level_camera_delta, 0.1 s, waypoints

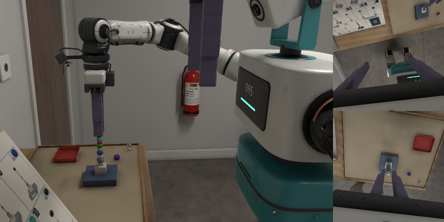R -176 294 770, 0 100 0, -12 0 99, 23. L 58 83 505, 0 100 0, -5 0 100, 128. Base. Camera 453, 1 29 96, 100 -2 0

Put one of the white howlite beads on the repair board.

R500499499500500500488 L500500500 B500500500
